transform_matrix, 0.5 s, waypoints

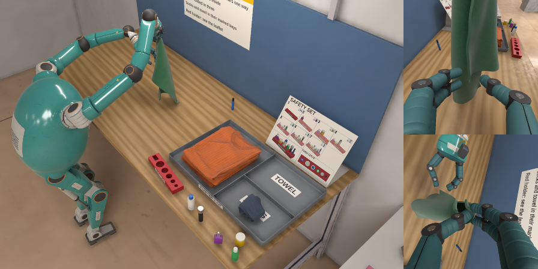R 645 -45 473, 43 45 -78, 74 32 59, 0, tips 0 -6 143, 12 6 145, -12 6 144. L 630 29 287, 15 -85 -51, -98 -18 1, 29, tips 0 24 146, 12 -22 146, -12 -22 146. Base. Camera -298 -1716 1488, 44 59 -68, 80 -60 -1
right matrix: -0.511 0.744 0.431 0.645 0.837 0.316 0.447 -0.045 0.196 0.589 -0.784 0.473; gripper: 0.000; thumb: 0.000 -0.006 0.143; index: 0.012 0.006 0.145; middle: -0.012 0.006 0.144
left matrix: 0.094 -0.984 0.149 0.630 -0.500 -0.176 -0.848 0.029 0.861 0.005 -0.509 0.287; gripper: 0.029; thumb: 0.000 0.024 0.146; index: 0.012 -0.022 0.146; middle: -0.012 -0.022 0.146
base: 0.000 0.000 0.000

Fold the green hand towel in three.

right matrix: -0.512 0.743 0.431 0.645 0.837 0.317 0.447 -0.045 0.196 0.589 -0.784 0.473; thumb: 0.000 0.009 0.134; index: 0.012 -0.006 0.139; middle: -0.012 -0.005 0.140
left matrix: 0.094 -0.984 0.151 0.636 -0.500 -0.178 -0.848 0.002 0.861 0.004 -0.509 0.273; gripper: 0.028
